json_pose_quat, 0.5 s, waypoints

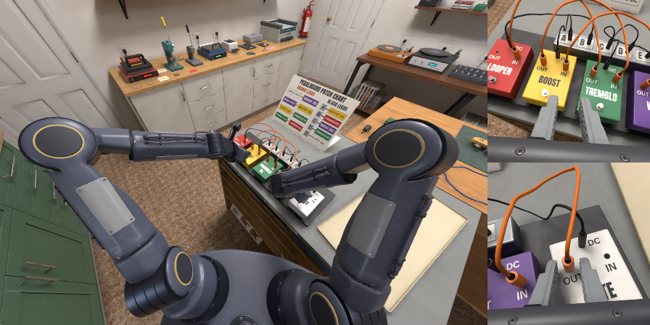R 435 -205 82, 41 -59 -70, -82 -57 0, 25. L 530 62 178, 60 -38 -71, -54 -84 0, 25. Base. Camera 50 10 688, 64 8 -77, 12 -99 0
{"right": {"position": [0.435, -0.205, 0.082], "rotation": [0.180, 0.818, -0.426, 0.342], "gripper": 0.025}, "left": {"position": [0.530, 0.062, 0.178], "rotation": [0.106, 0.888, -0.258, 0.367], "gripper": 0.025}, "base": [0.000, 0.000, 0.000]}

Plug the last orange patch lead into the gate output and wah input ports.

{"right": {"position": [0.399, -0.162, 0.152], "rotation": [0.180, 0.822, -0.421, 0.340]}}
